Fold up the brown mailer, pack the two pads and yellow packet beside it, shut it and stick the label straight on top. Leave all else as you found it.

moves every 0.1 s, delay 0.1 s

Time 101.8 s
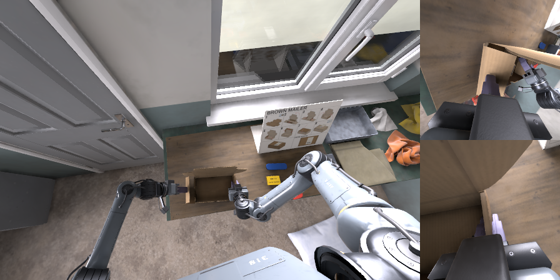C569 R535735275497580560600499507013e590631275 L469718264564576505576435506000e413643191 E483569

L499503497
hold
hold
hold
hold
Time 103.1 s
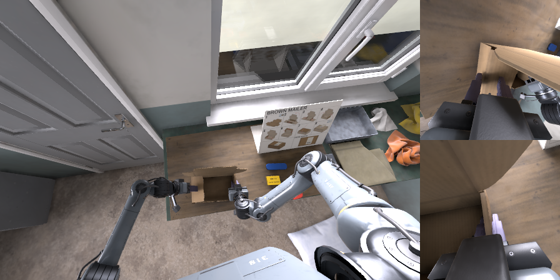C569 R535735275497580560600499507013e590631275 L479721265553585504585447507036e419645193 E483569

L501507497499500519500
L501508497499500519500
L501508497498500519500
L500508497498500519500
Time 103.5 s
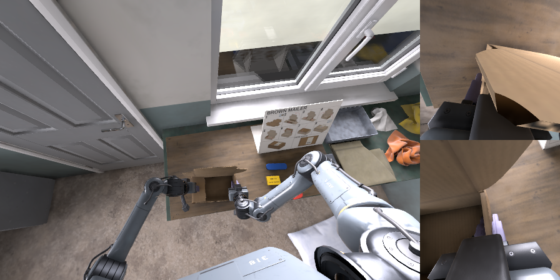C569 R535735275497580560600499507013e590631275 L479723265527596502596473507036e422646196 E483569

L499511497498500519500
L498512496498499518500
L494511496498499512500
L491508496499500505500
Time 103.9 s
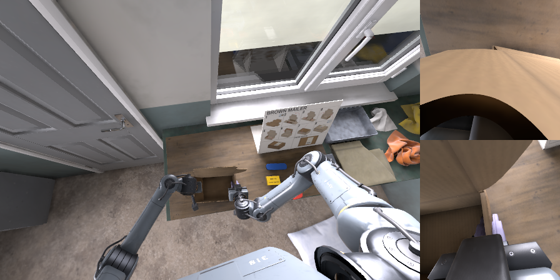C569 R535735275497580560600499507013e589631274 L480725265502600500600498508037e429647202 E483569

L491508496
L493508496500500501500
L496506498504500501500
L498505500508500501500
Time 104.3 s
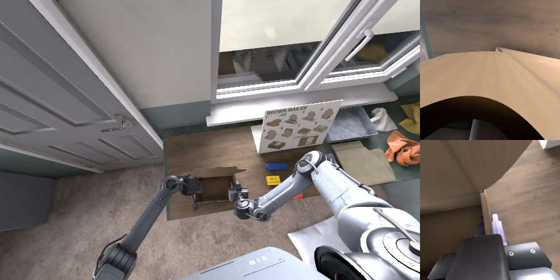C569 R535735275496580560600499507013e589631275 L478728265500600501600500508036e428647203 E483569

L498504501509500501500
L498504501509500501500
L498504501510500500500
L498504501510500500500
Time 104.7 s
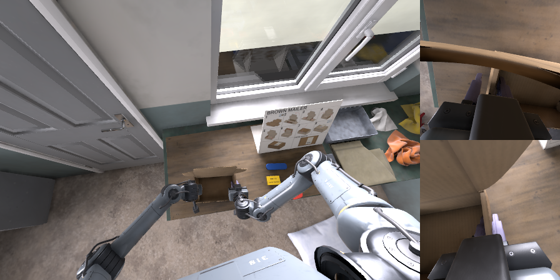C569 R535735275496580560600499507013e590631275 L478730266499599515600500508036e419644203 E483569

L498504501510500501500
L499504502510500501500
L499504501510500501500
L499504501510500501500
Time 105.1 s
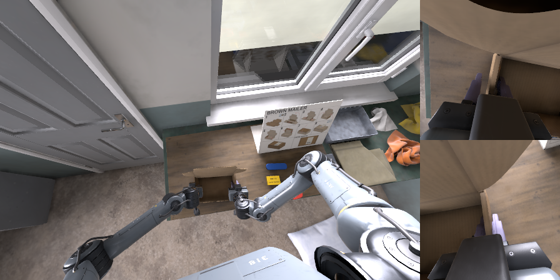C569 R535735275496580560600499507013e590631275 L478731268498596529600500508036e412640207 E483569

L499504501510500500500
L499504501510500501500
L499504501509500501500
L499504501509500501500
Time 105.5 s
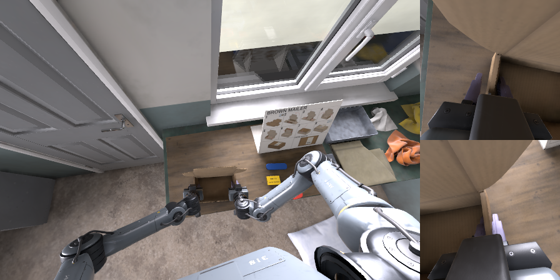C569 R535735275496580560600499507013e590631275 L479732269497590543600500508036e409637212 E483569

L499504501510500501500
L499503501509500501500
L499502500506500501500
hold
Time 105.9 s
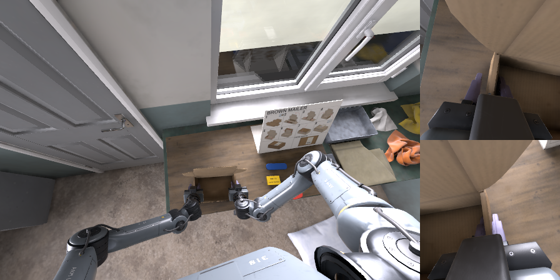C569 R535735275496580560600499507013e590631275 L479733271496583555600500508036e411636217 E483569

hold
L498501497499500500464
hold
hold
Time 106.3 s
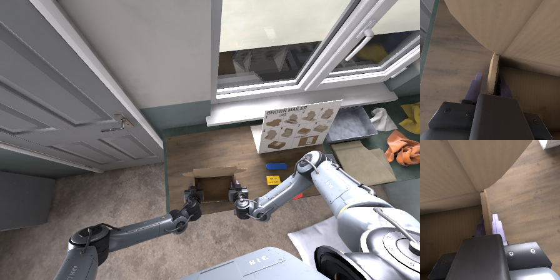C569 R535735275496580560600499507013e589631275 L479733271496583556600499508036e412636218 E483569

hold
hold
L495501497500500501500
hold
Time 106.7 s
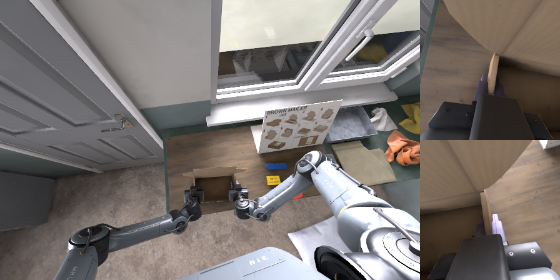C569 R535735275496580560600499508013e589631275 L479733271496583556600500508013e412636217 E483569

hold
L499502498506500501496e507500509
L499503499511500501500
L499506498508500500495
L499510495503500500504
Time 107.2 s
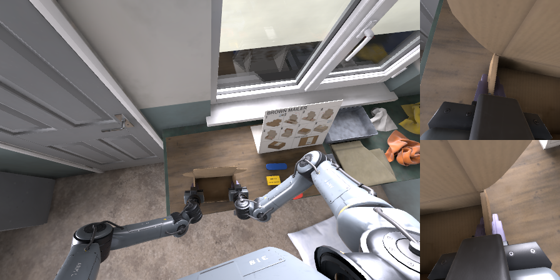C569 R535735275496580560600499508013e590631275 L479733272495579562600500508014e414636220 E483569

L499512493
L499513492
L499515492
L499516491
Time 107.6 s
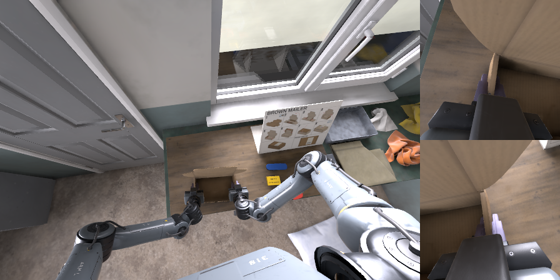C569 R535735275496580560600499508013e590631274 L479734272495578562600499508014e414637220 E483569

hold
hold
hold
hold
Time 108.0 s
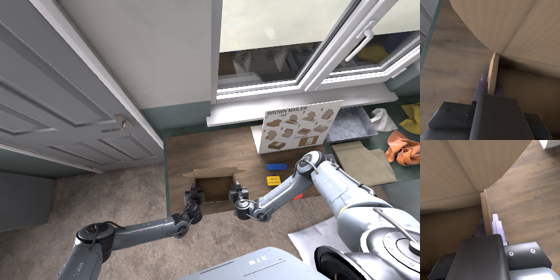C569 R535735275496580560600499508013e589631274 L479734271495579561600499509014e414637219 E483569

R503513496507500499516 L499514492504501501516
hold
hold
hold
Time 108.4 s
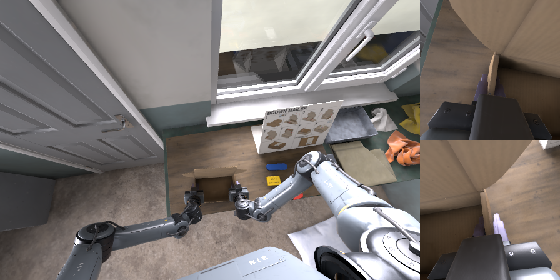C569 R535735275496580560600499508026e589631274 L479734271495579561600499508013e414637219 E483569

hold
hold
R503512497 L499512493
R503506500e485508496 L498506495
